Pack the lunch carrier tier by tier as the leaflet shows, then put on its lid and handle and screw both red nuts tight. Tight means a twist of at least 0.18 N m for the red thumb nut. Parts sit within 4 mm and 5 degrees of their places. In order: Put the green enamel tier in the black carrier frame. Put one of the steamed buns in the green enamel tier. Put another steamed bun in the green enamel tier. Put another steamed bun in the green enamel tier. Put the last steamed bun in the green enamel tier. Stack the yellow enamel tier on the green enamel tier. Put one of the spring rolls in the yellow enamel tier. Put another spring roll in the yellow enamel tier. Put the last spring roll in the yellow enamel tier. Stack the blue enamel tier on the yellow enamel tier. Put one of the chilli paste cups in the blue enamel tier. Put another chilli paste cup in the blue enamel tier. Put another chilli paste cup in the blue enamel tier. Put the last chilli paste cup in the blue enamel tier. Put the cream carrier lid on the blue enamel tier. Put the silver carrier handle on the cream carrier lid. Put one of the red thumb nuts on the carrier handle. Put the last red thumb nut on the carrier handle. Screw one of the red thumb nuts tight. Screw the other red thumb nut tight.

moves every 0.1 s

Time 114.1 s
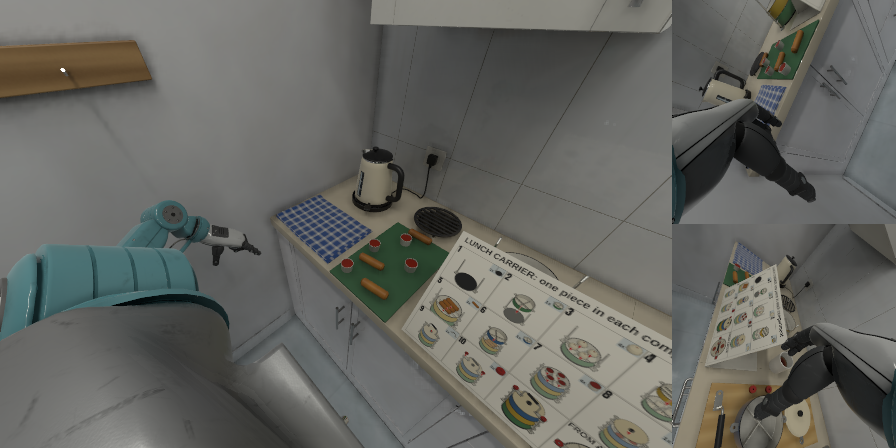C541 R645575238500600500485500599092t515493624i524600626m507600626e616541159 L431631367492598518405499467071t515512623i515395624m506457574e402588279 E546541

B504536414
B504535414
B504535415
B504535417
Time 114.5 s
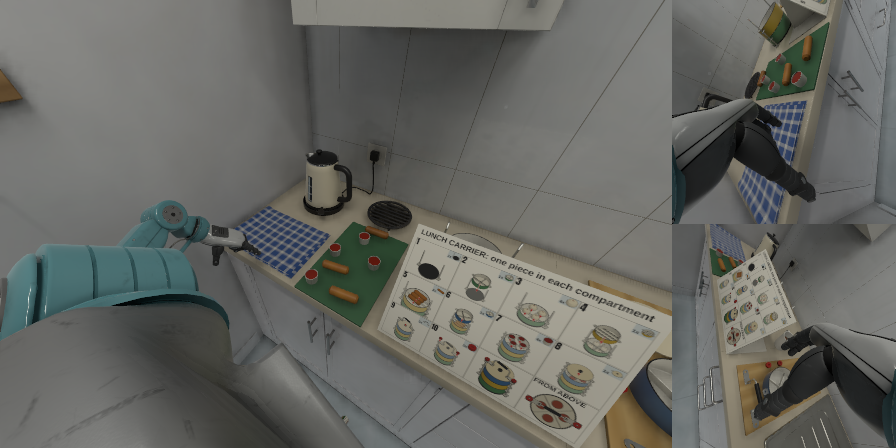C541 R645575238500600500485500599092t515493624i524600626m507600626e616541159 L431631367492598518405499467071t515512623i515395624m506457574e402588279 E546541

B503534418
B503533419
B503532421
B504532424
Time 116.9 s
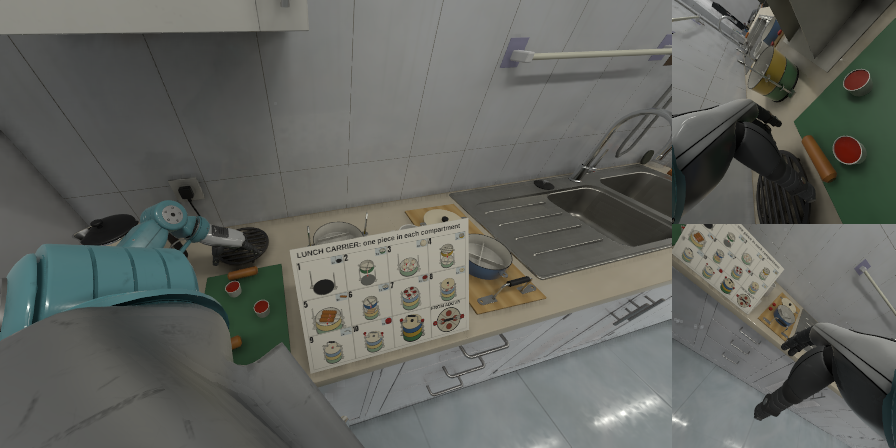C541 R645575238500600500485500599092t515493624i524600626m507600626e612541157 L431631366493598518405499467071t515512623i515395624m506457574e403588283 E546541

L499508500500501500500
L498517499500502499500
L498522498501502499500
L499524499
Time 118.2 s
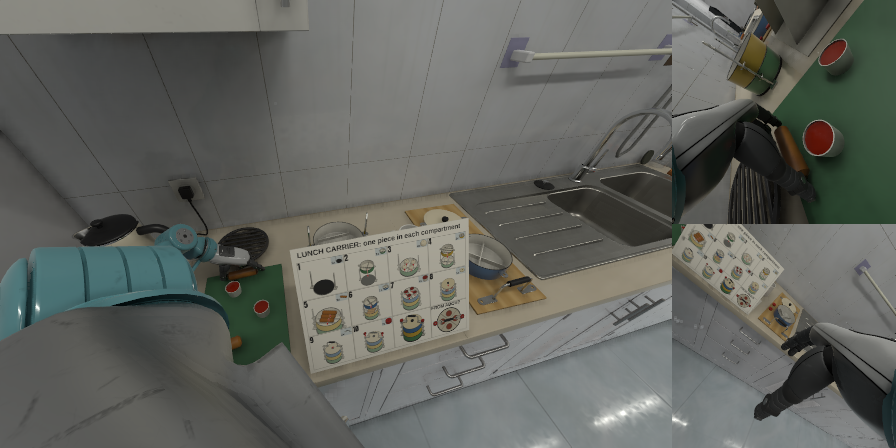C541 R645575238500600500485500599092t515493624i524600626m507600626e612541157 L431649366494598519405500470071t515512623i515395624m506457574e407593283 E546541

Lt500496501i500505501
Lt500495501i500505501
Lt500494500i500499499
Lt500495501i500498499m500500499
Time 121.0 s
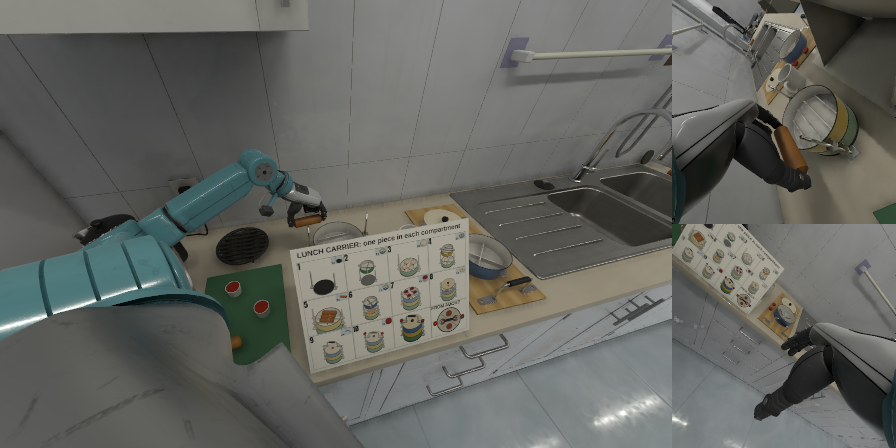C541 R645575238500600500485500599092t515493624i524600626m507600626e613541157 L486610384493598518405498469054t516500624i515407626m506456566e414575323 E546541

L545503517
L538514513
L527526508
L516533505501500499500
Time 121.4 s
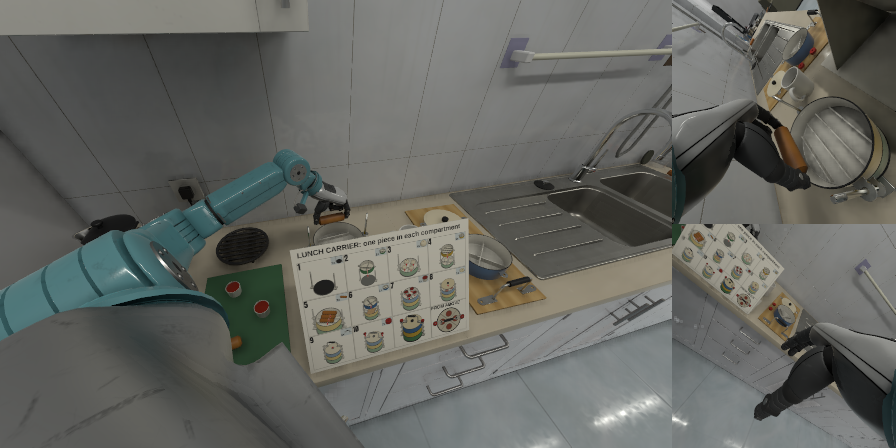C541 R645575238500600500485500599092t515493624i524600626m507600626e612542157 L501615389493598518405499469053t515500625i515407626m506456566e426578331 E546541

L507537502
L502538500
L500535499
L500528500
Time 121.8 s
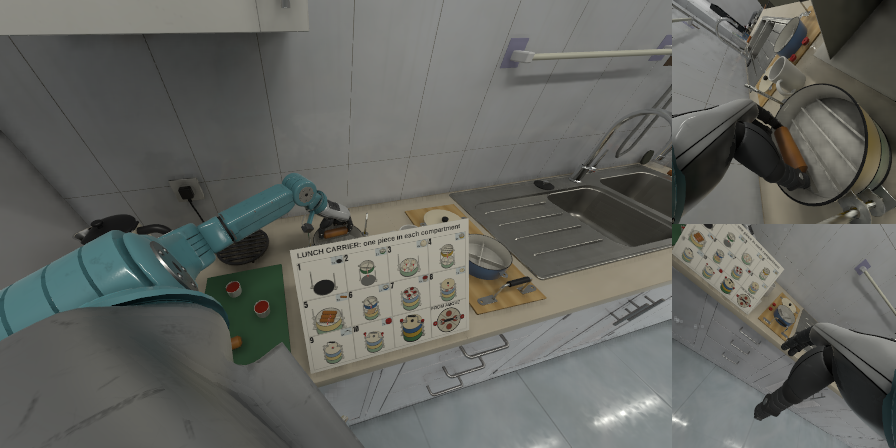C541 R645575238500600500485500599092t515493624i524600626m507600626e613542157 L503630390493598518405499469053t515499625i515407626m506456566e430584328 E546541

L500518500t501496500i500504500
L500509500
hold
hold
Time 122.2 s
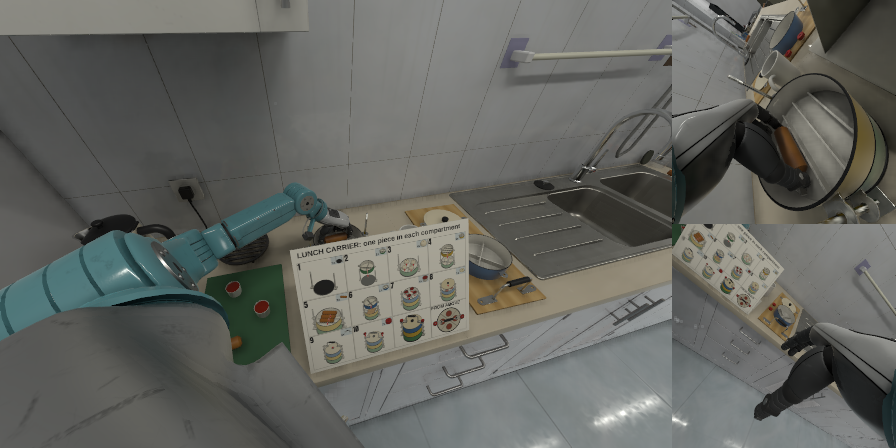C541 R645575238500600500485500599092t515493624i524600626m507600626e613542157 L503635390493598519405500469052t516499625i515408626m506456566e430586327 E546541

hold
L500501500
L501503500t500497500i500503500
Lt500499500i500501500
Lt500501500i500499500
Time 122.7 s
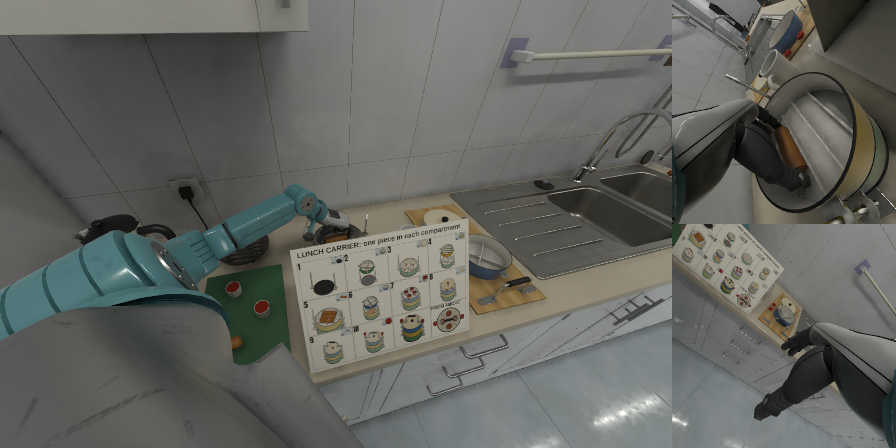C541 R645575238500600500485500599092t515493624i524600626m507600626e612542157 L503636390493598519405500469052t516499625i515408626m506456566e431587327 E546541

Lt500501500i500498500
Lt500502500i500498500
Lt500503500i500498500
Lt500506500i500495500m500500501
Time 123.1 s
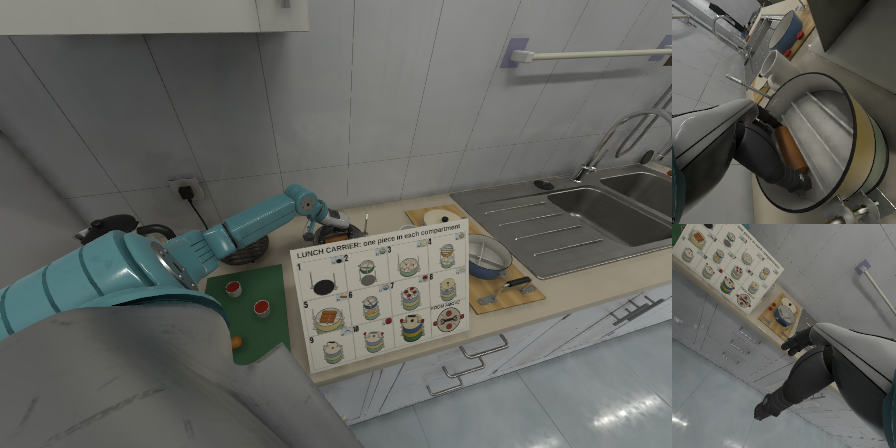C541 R645575238500600500485500599092t515493624i524600626m507600626e612542157 L503636390493598519405500469057t515503624i515404626m506456566e431587327 E546541

Lt500506500i500494500m500501504
Lm500501505
Lt500502500m500500505
L500498500i500498500m500500504
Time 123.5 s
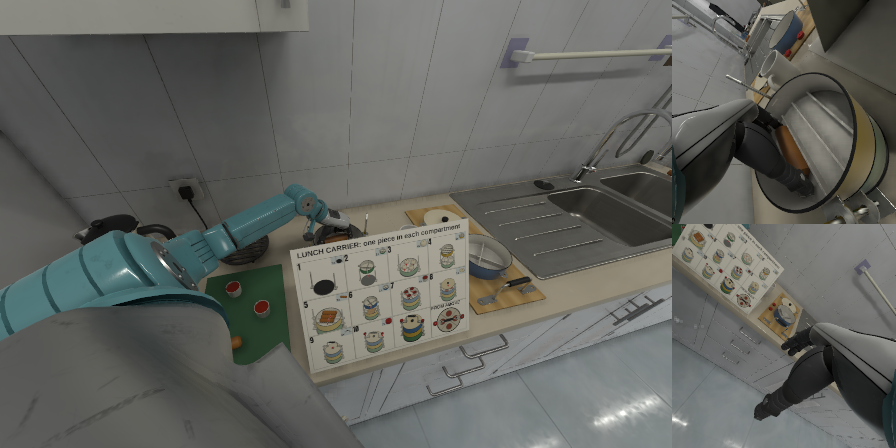C541 R645575238500600500485500599092t515493624i524600626m507600626e612542157 L503635390493598519405500469064t515508624i515401626m506456572e431587327 E546541

L500488500
L500474500
L500459500m500500501
L500449500
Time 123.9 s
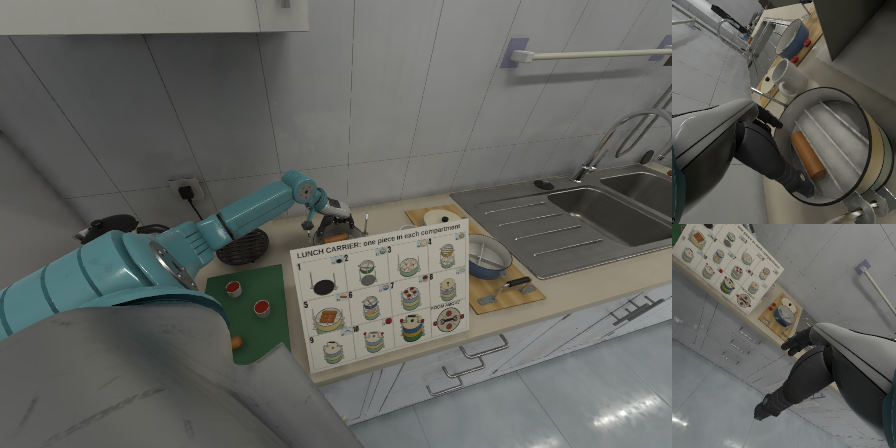C541 R645575238500600500485500599092t515493624i524600626m507600626e613542157 L503623390493598519405500469065t515508624i515398625m506457574e429583329 E546541

L498444499
L493446495499500500500t500502500i500498500
L480460484497499499500t500504499i500496499e476481497
L467478472496499499500e465489483
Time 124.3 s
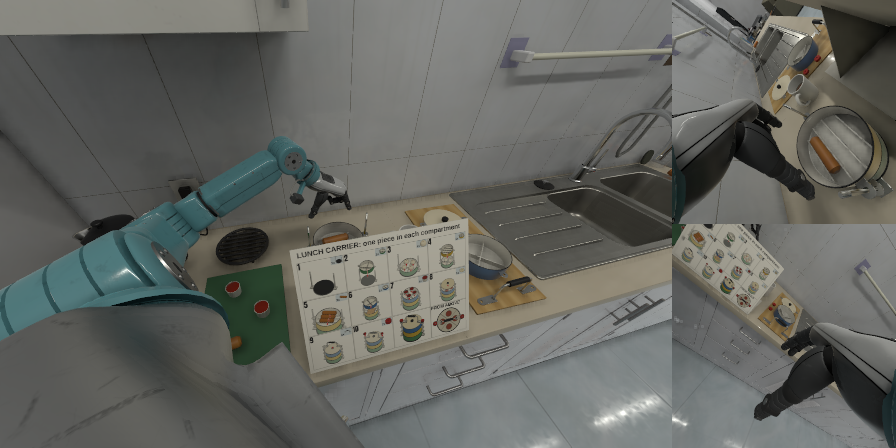C541 R645575238500600500485500599092t515493624i524600626m507600626e612541157 L498604385494598517405500468069t515511623i515396624m506456574e423574331 E546541

L460497465496499498500e463503469
L458508464496498498500e469516459
L457514464495498499500e475523453
L456516464495498499500
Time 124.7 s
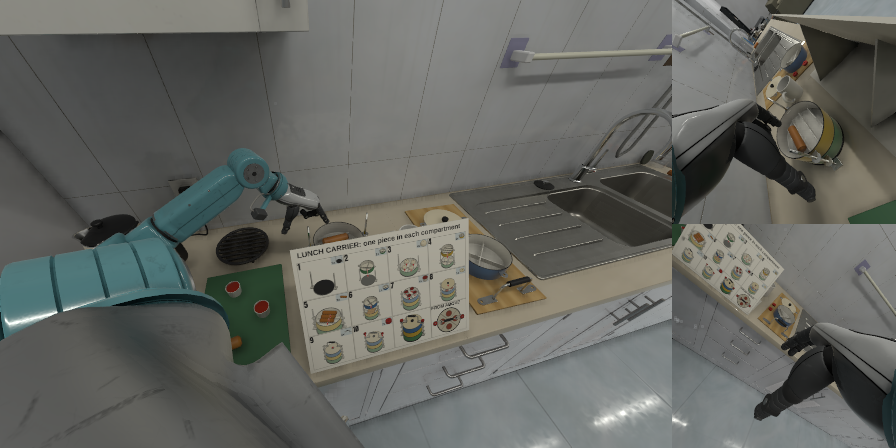C541 R645575238500600500485500599092t515493624i524600626m507600626e612541157 L481606370497599512406501466071t515512623i515394624m506456574e410579316 E546541

L457518463495498499500
L458519461495498499500
L461521460495498499500
L463523459495498500500
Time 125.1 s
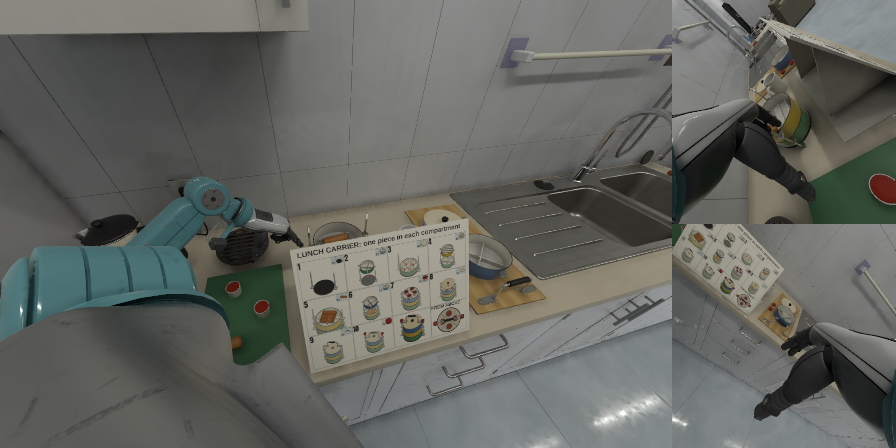C541 R645575238500600500485500599092t515493624i524600626m507600626e613541157 L464614354499600505407501463071t515512623i515394624m506456574e403587293 E546541

L466525458495498499500
L468526458495498499500
L470527458496499499500
L471527457496499499500
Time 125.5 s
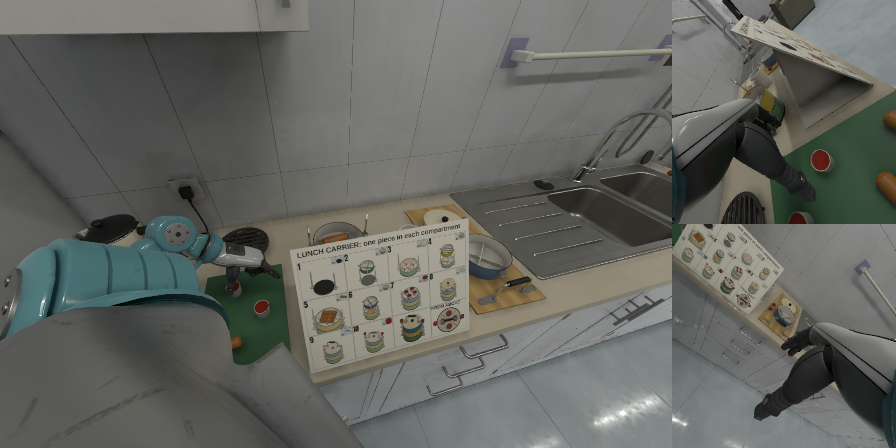C541 R645575238500600500485500599092t515493624i524600626m507600626e613541157 L451625337501600500408500462071t515512623i515394624m506456574e402588268 E546541

L471527457495498498500
L471526458495498498500
L472526459496498499500
L474524462496499499500e512492463
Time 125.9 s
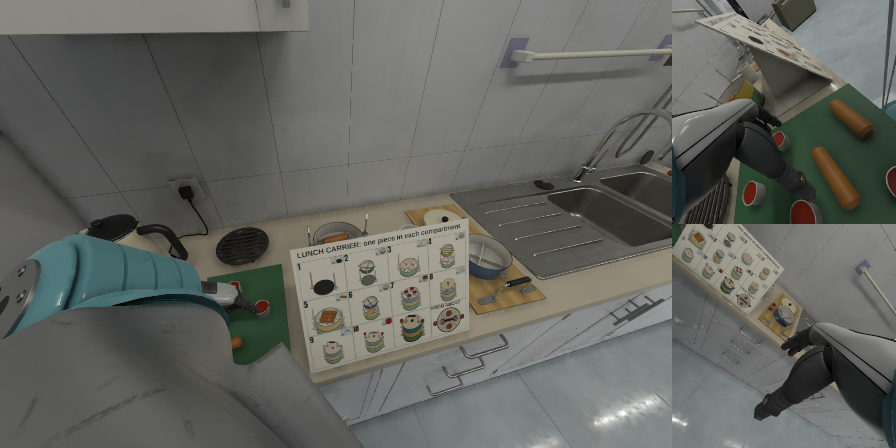C541 R645575238500600500485500599092t515493624i524600626m507600626e613541157 L439635319503600494409500459071t515512623i515394624m506456574e405584247 E546541

L479519469496499499500
L485513479
L492507489
L498503496
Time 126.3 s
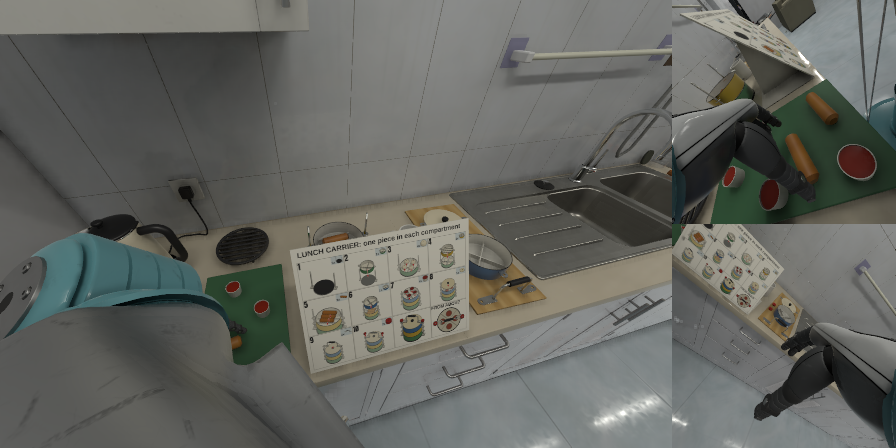C541 R645575238500600500485500599092t515493624i524600626m507600626e613541157 L434640311504600491409500458071t515512623i515394624m506456574e408582239 E546541

hold
hold
hold
L500509500
L500518500500501500500
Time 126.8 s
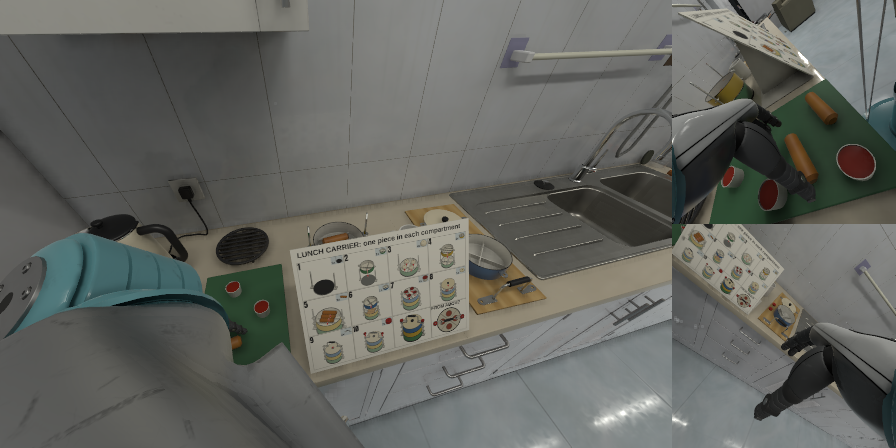C541 R645575238500600500485500599092t515493624i524600626m507600626e612541157 L434641311504600491409500458071t515512623i515394624m506456574e408582239 E546541

L500521500
L500518500
L500511500
hold
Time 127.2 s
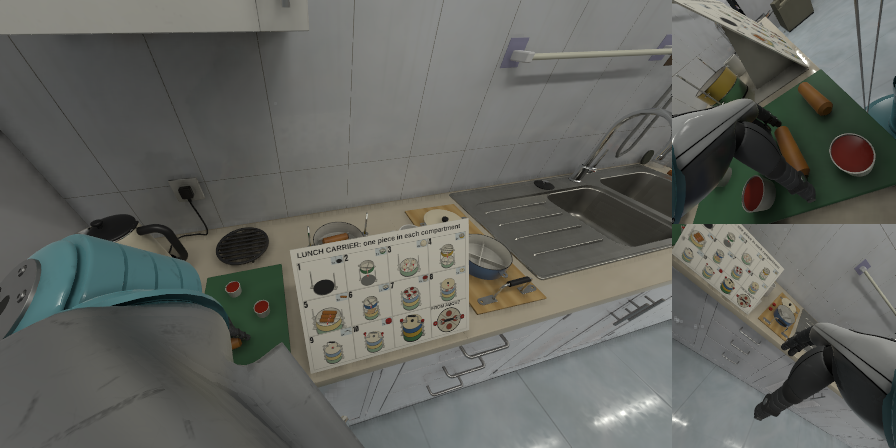C541 R645575238500600500485500599092t515493624i524600626m507600626e612541157 L434649311504600491409500459071t515512623i515394624m506456574e410585240 E546541

hold
Lt500496501i500503501
Lt500494501i500505501
Lt500494501i500504501
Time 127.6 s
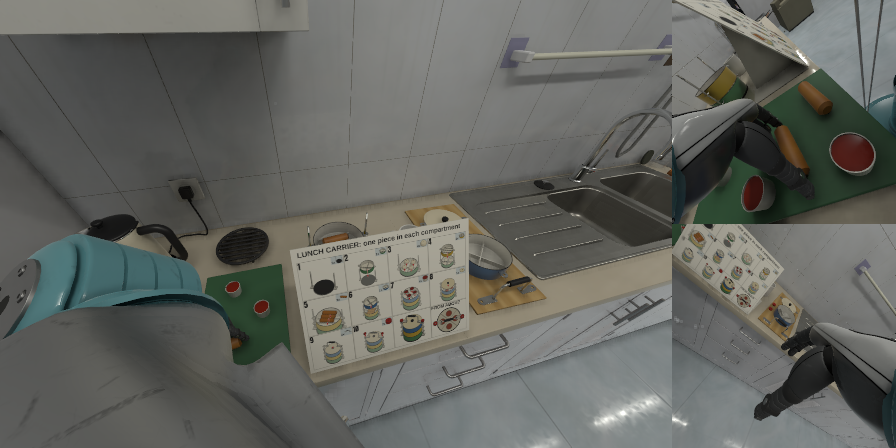C541 R645575238500600500485500599092t515493624i524600626m507600626e612541157 L434649311504600491409500459065t515508624i515399625m506456574e410585240 E546541

Lt500494501i500506501
Li500507501
Lt500502500i500504500
Lt500498501i500503501m500500499
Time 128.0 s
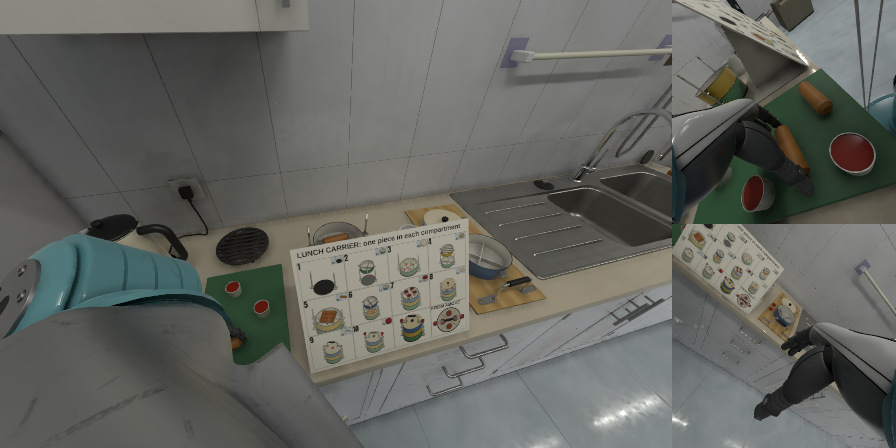C541 R645575238500600500485500599092t515493624i524600626m507600626e612541157 L434649311504600491409500459062t516507624i515403625m506456574e410585240 E546541

Lt500495502i500503501m500500497
Lt500494502i500504501
Lm500500497
Li500504501m500500497
Lm500500497
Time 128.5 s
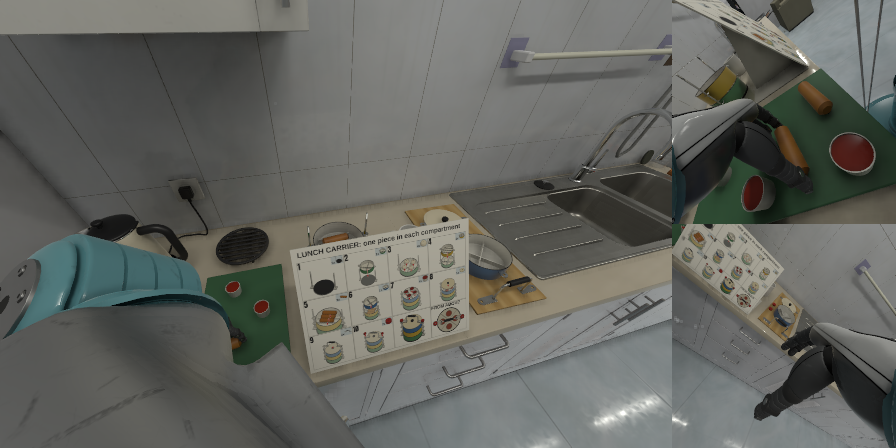C541 R645575238500600500485500599092t515493624i524600626m507600626e612541157 L434649311504600491409500459059t515504625i515404626m506456570e410585240 E546541

Li500504501m500500497
Lm500500497
L501494501
L502484503
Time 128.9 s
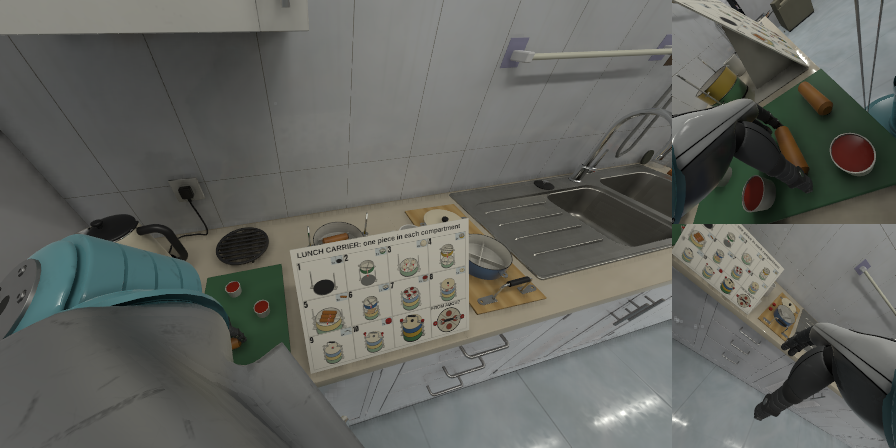C541 R645575238500600500485500599092t515493624i524600626m507600626e613541157 L434648311504600491409500459058t515504625i515404626m506456567e410585240 E546541

L507474511
L515468523500501500500
L521466532
L524467537500501499500
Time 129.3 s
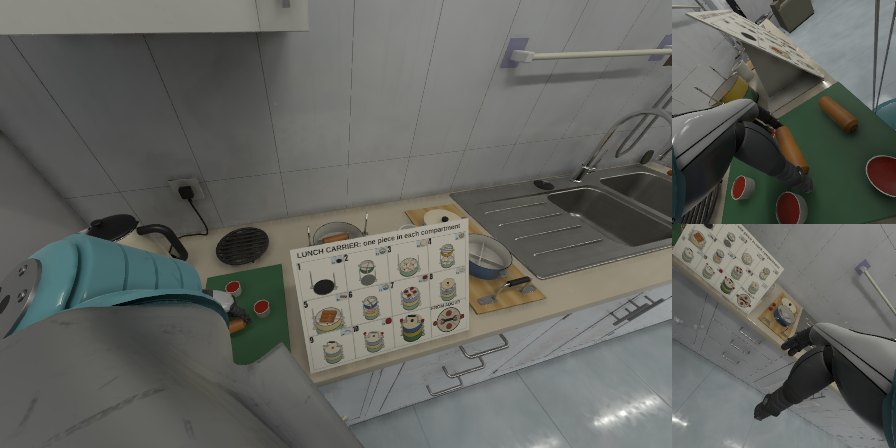C541 R645575238500600500485500599092t515493624i524600626m507600626e612541157 L439636320503600491408500460057t516503626i515405626m506456566e405584248 E546541

L526468538500502499500
L526468539
L526468539500501500500
L525469539500501500500t499498500
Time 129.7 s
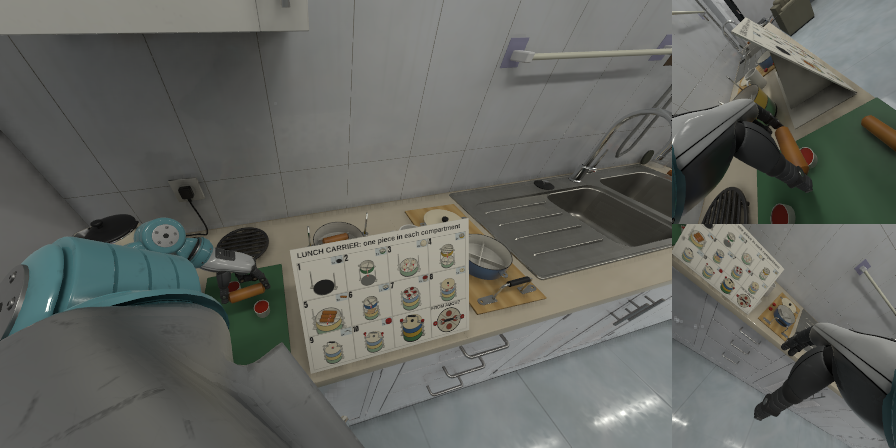C541 R645575238500600500485500599092t515493624i524600626m507600626e613541157 L450622336504600491408500462057t516503626i515405626m506456566e400585268 E546541

L526469538
L527470538500501500500
L530473538500502500500t500499500
L534477537
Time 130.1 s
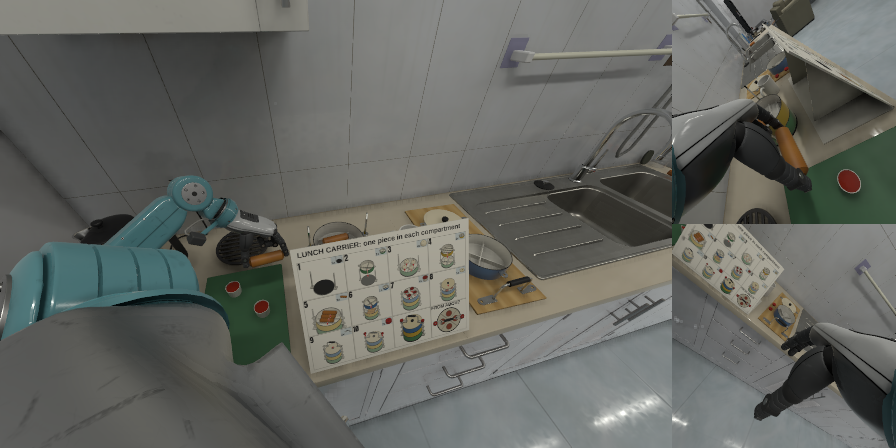C541 R645575238500600500485500599092t515493624i524600626m507600626e613541157 L462610351503599490407499464056t515503625i515406626m506456566e400582293 E546541

L537481536501501499500
L541485535501501499500t501498501
L544489533501502499500
L546494532
